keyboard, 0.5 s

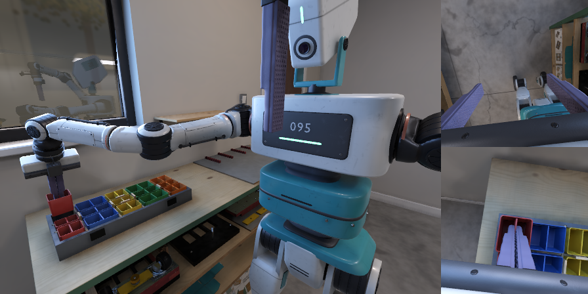R -536 325 603, -25 94 23, 70 1 71, 2. L 107 30 171, 0 100 0, -72 0 69, 128. Base. Camera 443, 0 26 97, 100 2 0

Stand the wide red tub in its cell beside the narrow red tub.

R> a1 f28 w1 x2
